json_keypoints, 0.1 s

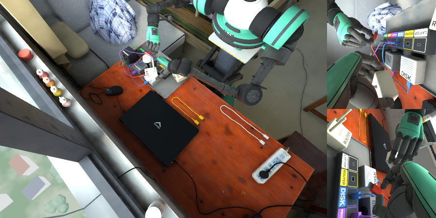R 415 -286 126, 39 -4 -92, 47 87 16, 5, tips 18 32 107, 18 59 108, 7 45 63, -10 43 56, -22 42 50. L 503 -157 138, 54 -39 -74, 54 84 -5, 55, tips 15 -13 124, 21 -83 125, 4 -83 125, -13 -79 121, -27 -78 109. Base. Camera 838 285 878, -26 -32 -91, -72 69 -3
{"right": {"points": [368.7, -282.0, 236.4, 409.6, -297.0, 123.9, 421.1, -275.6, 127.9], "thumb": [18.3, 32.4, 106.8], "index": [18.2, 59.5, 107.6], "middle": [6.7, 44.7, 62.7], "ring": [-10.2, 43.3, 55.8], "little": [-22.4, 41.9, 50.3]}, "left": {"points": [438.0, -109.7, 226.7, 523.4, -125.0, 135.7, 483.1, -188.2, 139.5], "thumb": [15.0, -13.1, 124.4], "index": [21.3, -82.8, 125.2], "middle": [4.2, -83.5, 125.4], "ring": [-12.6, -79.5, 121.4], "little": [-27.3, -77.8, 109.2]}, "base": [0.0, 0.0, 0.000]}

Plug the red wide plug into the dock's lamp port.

{"right": {"points": [383.1, -269.4, 229.3, 408.7, -276.8, 111.8, 419.9, -260.5, 115.0], "thumb": [18.3, 39.9, 103.1], "index": [19.3, 51.6, 103.7], "middle": [6.7, 44.7, 62.8], "ring": [-10.4, 43.6, 55.2], "little": [-22.0, 41.9, 50.2]}, "left": {"points": [446.3, -98.0, 230.9, 527.9, -119.7, 140.5, 495.8, -170.2, 143.5], "thumb": [17.9, -70.1, 99.5], "index": [20.7, -48.8, 116.5], "middle": [4.4, -62.7, 120.3], "ring": [-12.0, -70.7, 120.5], "little": [-27.4, -77.6, 109.2]}, "base": [0.0, -0.1, 0.000]}
